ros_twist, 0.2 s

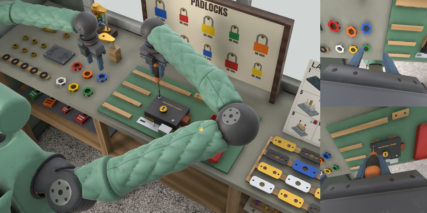R 642 -185 196, 0 0 -100, -1 -100 0, 29. L 592 86 153, 0 0 -100, -16 -99 0, 56. Camera -283 -877 1361, 52 39 -76, 54 -84 -6

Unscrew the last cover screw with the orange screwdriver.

right_twist: {linear: {x: 0.003, y: -0.001, z: 0.059}, angular: {x: 0.00, y: 0.00, z: 0.00}}
right_gripper: {position: 0.001}
left_twist: {linear: {x: 0.000, y: 0.000, z: 0.000}, angular: {x: 0.00, y: 0.00, z: 0.00}}
left_gripper: {position: 0.056}
